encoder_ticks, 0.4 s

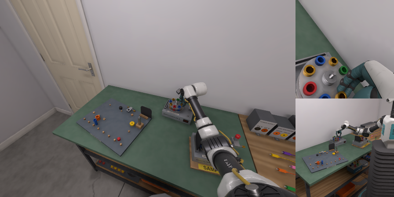R joints 33 35 75 26 -73 10, 564 -511 972, 0 3 -100, 95 -32 -1, 14, tips 15 30 124, 24 59 125, 6 60 125, -10 43 56, -22 42 51. Torso joints 409. Base. Head -22 38. Camera 76 -38 1524, 72 -29 -62, -38 -93 0
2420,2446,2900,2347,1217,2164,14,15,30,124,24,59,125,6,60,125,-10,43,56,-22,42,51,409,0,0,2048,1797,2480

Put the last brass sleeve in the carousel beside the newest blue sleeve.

2423,2447,2897,2351,1216,2156,21,15,26,124,24,64,126,6,64,126,-10,42,56,-21,41,52,409,0,0,2048,1797,2480
